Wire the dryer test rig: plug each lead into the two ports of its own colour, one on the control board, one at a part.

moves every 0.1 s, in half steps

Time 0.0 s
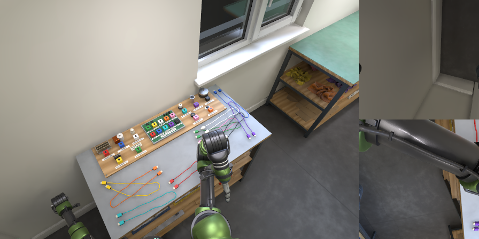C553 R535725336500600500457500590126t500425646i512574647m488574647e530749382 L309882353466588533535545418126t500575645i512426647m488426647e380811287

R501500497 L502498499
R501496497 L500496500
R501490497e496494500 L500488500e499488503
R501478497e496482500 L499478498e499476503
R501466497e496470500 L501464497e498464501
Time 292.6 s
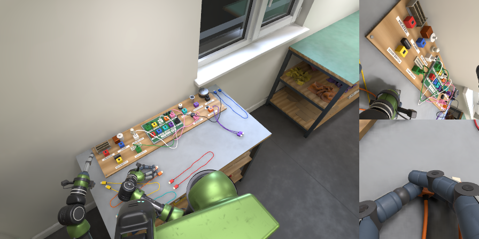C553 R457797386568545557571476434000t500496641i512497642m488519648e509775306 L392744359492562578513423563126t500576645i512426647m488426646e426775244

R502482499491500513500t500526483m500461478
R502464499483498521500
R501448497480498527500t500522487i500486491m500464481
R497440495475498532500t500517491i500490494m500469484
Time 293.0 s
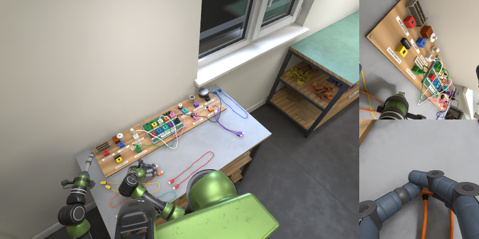C553 R457791386561559553575479437000t500496642i512498642m488518648e510775306 L392744359492562578513423563126t500576645i512426647m488426646e426775244

R493436494472496535500t500512495i500494497m500473487
R488438494471496536500t500508497i500497498m500476489
R485440496471494536500i500496498
R481444498470496534500
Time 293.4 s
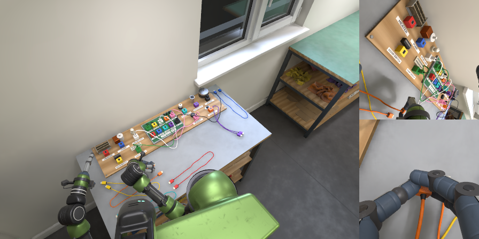C553 R454782385546578542580485442000t500493644i512499643m488518647e508774308 L392744359492562578513423563126t500576645i512426647m488426646e426775244

R478448501470496534500t500511495m500478490
R476452505470496534500
R474454510468496535500
R471458514467494533500
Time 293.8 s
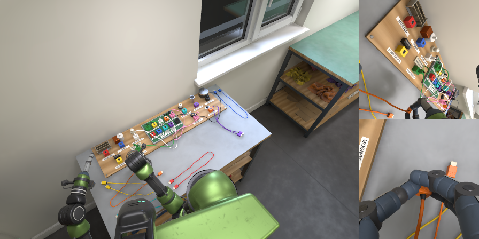C553 R449774386527592527584491446000t500493644i512499643m488518647e502773315 L392744359492562578513423563126t500576645i512426647m488426646e426775244

R470460516467494533500
R468464517467494533500
R467468520467496533500
R465472523467496533500
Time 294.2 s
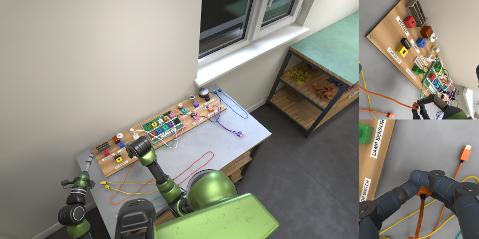C553 R443768388508599509587498450000t500493644i512499643m488518647e498770325 L392744359492562578513423563126t500576645i512426647m488426646e426775244

R463476524467494533500
R462482527467494533500
R461488530467494533500
R462494531467494533500
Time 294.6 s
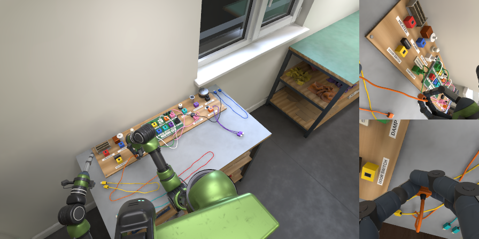C553 R436766393489599490588505453000t500493644i512499643m488518647e496766334 L392744359492562578513423563126t500576645i512426647m488426646e426775244

R460498532469494532500
R463500529471496532500
R468502526475498527500
R476504520479498521500
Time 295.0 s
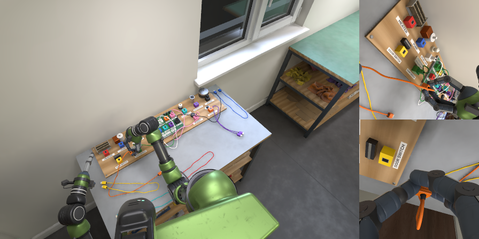C553 R429766398473593473588512454000t500493644i512499643m488518647e496763341 L392744359492562578513423563126t500576645i512426647m488426646e426775244

R482502513485498516500
R490500507
R496500502
hold
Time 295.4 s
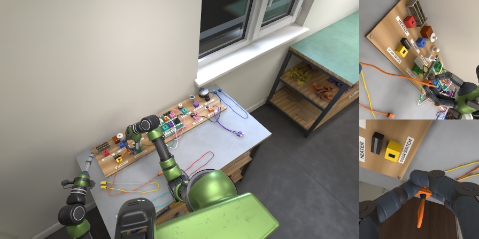C553 R427766399469589468588514454000t500493644i512499643m488518647e496762343 L392744359492562578513423563126t500576645i512426647m488426646e426775244

hold
hold
hold
R499498498t500510496m500477490
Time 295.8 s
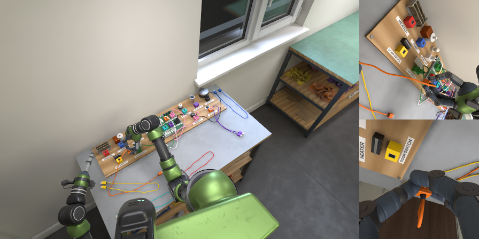C553 R427766399469590468588514454000t500493644i512499643m488518647e496762343 L392744359492562578513423563126t500576645i512426647m488426646e426775244

R498498496
hold
hold
hold
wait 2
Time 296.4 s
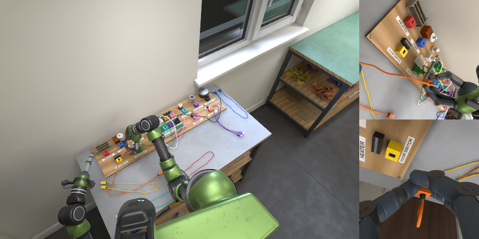C553 R427766399469590468588514454000t500493644i512499643m488517647e496762343 L392744359492562578513423563126t500576645i512426647m488426646e426775244

B500495500
B500484500
R503500501498500501500 B500471500
R509500505 B500460500
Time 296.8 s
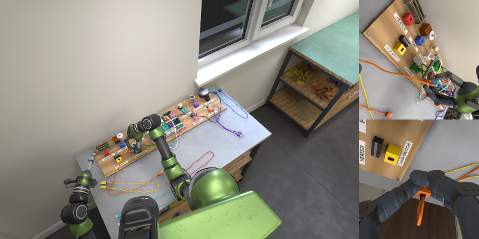C553 R431766401469590468588514454000t500493644i512499643m488517647e501762346 L396744362492562578513423562126t500576645i512426647m488426646e431775247

B500451499
B500443499
B500438500
B500434500
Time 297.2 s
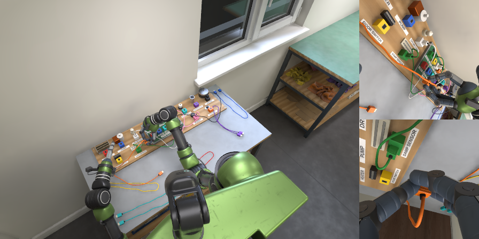C553 R451766416469589468587514454000t500493644i512499643m488517647e521762360 L416744376492562578514423563126t500576645i512426647m488426646e450775261

B500433500
B500434500
B499438500
Rm500477489 B499443499
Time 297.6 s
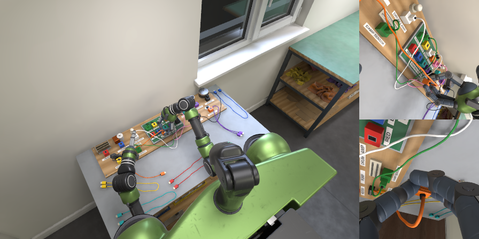C553 R475766432468589467587514454000t500493644i512499643m488517647e544762376 L440744392492562578514423563126t500576645i512426647m488426646e473775276

B500451499
B500460500
B500470500
B500481500
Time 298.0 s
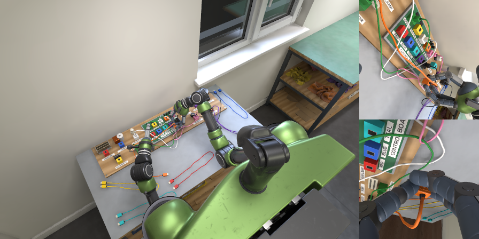C553 R490767442468589467587514453000t500492644i512499643m488517647e559762386 L455744402492562578514423563126t500576645i512426647m488426646e488775286

hold
hold
hold
hold
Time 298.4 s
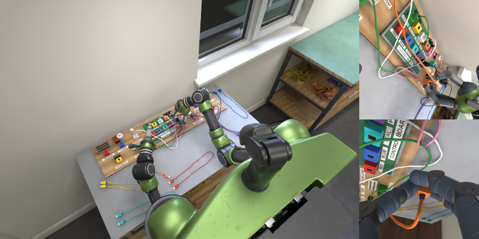C553 R491766442469589468587514454000t500492644i512499643m488517647e560762387 L456744403492562578513423563126t500576645i512426647m488426646e490775287

hold
hold
hold
hold
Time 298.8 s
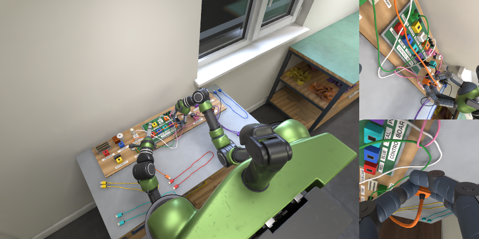C553 R491766443468589468587514453000t500492644i512499643m488517647e560762387 L456744403492562578514423563126t500576645i512426647m488426646e490775288

hold
R493496512
R484492532503498501500
R471488556504496503500
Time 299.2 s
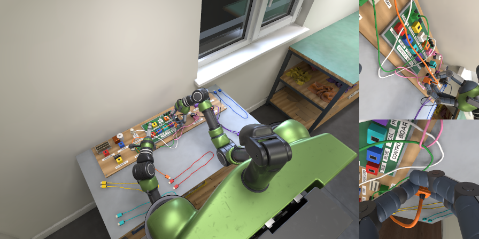C553 R490766445469589468588514454000t500492644i512499643m488517647e560761388 L456744403492562578514423563126t500576645i512426647m488426646e490775288

R460488574504496503500
R451494587
R445504595t500513495i500494497m500475488
R445520595500502500500t500517492i500491495m500472486
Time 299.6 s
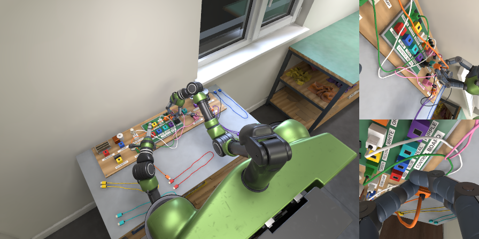C553 R482765459468589468588515456000t500492644i512498643m488517647e554752399 L456744403492562578514423563126t500576645i512426647m488426646e490775287

R447536589502504499500t500521489i500488493m500470484
R454548575502506499500t500524486i500486492m500467482
R464552559502506499500t500527483i500484490m500465479
R478550537t500530480i500483488m500462477
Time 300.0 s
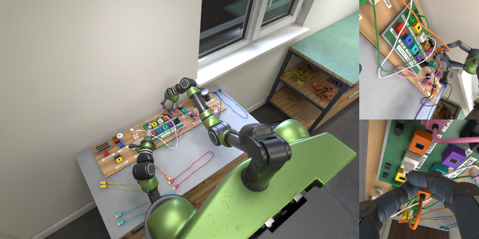C553 R474772473468589468587515454000t500493644i512496642m488517647e549741408 L456744403492562578514423563126t500576645i512426647m488426646e490775287

R489542519500502500500t500529481
R496528506
Rt500524486i500487492m500464480
Rt500519490i500491494m500468483
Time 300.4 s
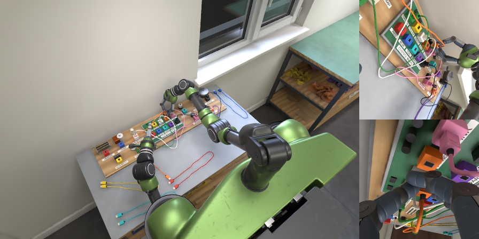C553 R472778475468589468587514453000t500494644i512495641m488517647e548739409 L456744403492562578514423563126t500576645i512426647m488426646e490775287

Rt500514494i500495497m500472486
Rt500509497i500498499m500476489
Rt500510496
hold
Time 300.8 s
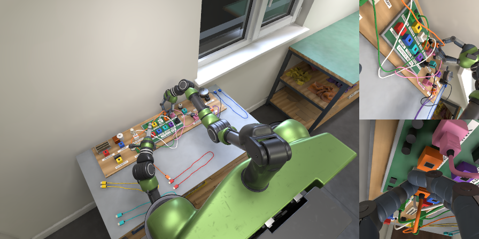C553 R472778475468589468587515453000t500492645i512497642m488516647e548739409 L456744403492562578514423563126t500576645i512426647m488426646e490775287

hold
hold
R504496498t500512495m500477489
hold
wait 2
